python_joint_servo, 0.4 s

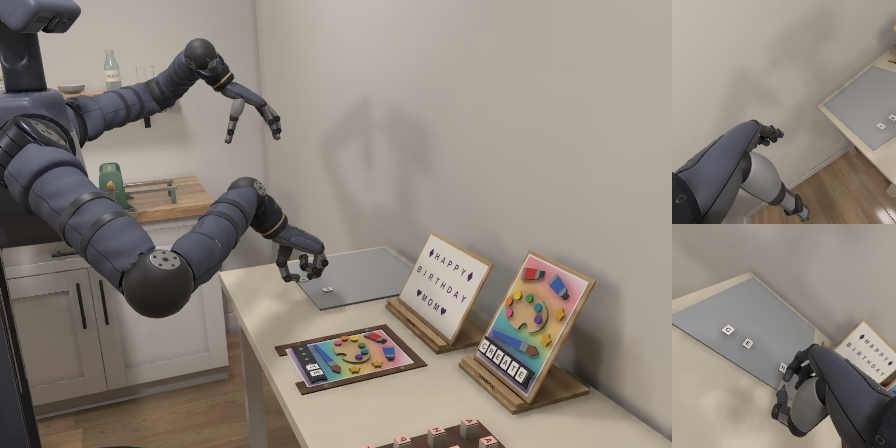R joints 46 48 -58 119 33 -80 57, 521 -186 33, 1 0 -100, 100 4 1, 6, tips 18 32 107, 18 60 108, 6 45 64, -10 42 56, -21 41 52. L joints 98 49 -71 120 72 -96 67, 498 168 280, 0 0 -100, -100 0 0, 96, tips 15 12 123, 21 -106 124, 4 -106 125, -13 -107 122, -28 -104 102. Torso joints 633. Camera 254 -1282 495, 28 91 -29, 95 -30 -4
right.servo_j([0.809, 0.844, -1.004, 2.070, 0.576, -1.388, 0.998])
right.gripper.move(0.006)
right.move_thumb(0.018, 0.032, 0.107)
right.move_index(0.018, 0.060, 0.108)
right.move_middle(0.006, 0.045, 0.064)
right.move_ring(-0.010, 0.042, 0.056)
right.move_little(-0.021, 0.041, 0.052)
left.servo_j([1.706, 0.848, -1.239, 2.091, 1.253, -1.677, 1.170])
left.gripper.move(0.096)
left.move_thumb(0.015, 0.012, 0.123)
left.move_index(0.021, -0.106, 0.124)
left.move_middle(0.004, -0.106, 0.125)
left.move_ring(-0.013, -0.107, 0.122)
left.move_little(-0.028, -0.104, 0.102)
torso.move(0.633)

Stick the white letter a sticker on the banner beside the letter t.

right.servo_j([0.703, 1.147, -0.913, 2.117, 0.718, -1.173, 0.913])
right.gripper.move(0.000)
right.move_thumb(0.018, 0.038, 0.103)
right.move_index(0.019, 0.053, 0.105)
right.move_middle(0.006, 0.045, 0.063)
right.move_ring(-0.010, 0.044, 0.055)
right.move_little(-0.022, 0.042, 0.050)
left.servo_j([1.705, 0.848, -1.240, 2.092, 1.251, -1.677, 1.171])
